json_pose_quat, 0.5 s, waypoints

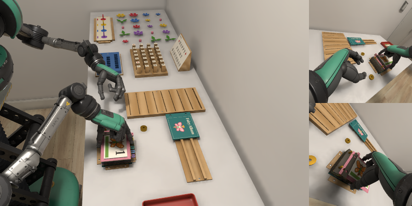R 458 -153 44, 3 -19 -98, 100 7 2, 63, tips 17 -6 125, 14 100 125, 6 45 63, -10 43 56, -22 41 51. L 438 48 81, -12 -81 -57, -99 14 1, 33, tips 15 -23 124, 24 -71 126, 7 -71 125, -10 -41 66, -22 -39 60. Base. Camera 502 -804 719, 10 78 -62, 99 -11 2
{"right": {"position": [0.458, -0.153, 0.044], "rotation": [0.076, 0.680, 0.727, -0.059], "gripper": 0.063, "thumb": [0.017, -0.006, 0.125], "index": [0.014, 0.100, 0.125], "middle": [0.006, 0.045, 0.063], "ring": [-0.010, 0.043, 0.056], "little": [-0.022, 0.041, 0.051]}, "left": {"position": [0.438, 0.048, 0.081], "rotation": [0.352, 0.583, -0.667, 0.302], "gripper": 0.033, "thumb": [0.015, -0.023, 0.124], "index": [0.024, -0.071, 0.126], "middle": [0.007, -0.071, 0.125], "ring": [-0.010, -0.041, 0.066], "little": [-0.022, -0.039, 0.060]}, "base": [0.000, 0.000, 0.000]}

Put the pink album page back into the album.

{"right": {"gripper": 0.070, "thumb": [0.016, -0.012, 0.123], "index": [0.015, 0.105, 0.124], "middle": [0.006, 0.044, 0.068], "ring": [-0.010, 0.042, 0.059], "little": [-0.021, 0.039, 0.054]}, "left": {"position": [0.438, 0.048, 0.080], "gripper": 0.034, "thumb": [0.015, -0.022, 0.125], "middle": [0.007, -0.072, 0.125], "ring": [-0.010, -0.040, 0.065], "little": [-0.021, -0.039, 0.060]}}
